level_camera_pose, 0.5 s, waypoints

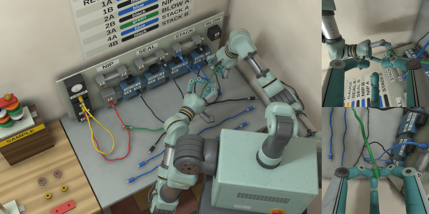R 229 1514 1080, -24 96 15, -18 -20 96, 11, tips 0 -14 132, 14 9 133, -10 2 130. L 179 1448 961, 56 0 83, 15 98 -11, 29, tips 0 23 133, 19 -11 133, -19 -11 133. Base. Camera 1761, -1 86 51, 100 1 0
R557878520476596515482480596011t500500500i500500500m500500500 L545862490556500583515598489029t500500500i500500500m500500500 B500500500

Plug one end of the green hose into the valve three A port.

R557878520476596515482480596000t500505496i487493491m508501496 L550876508556503583545583466029
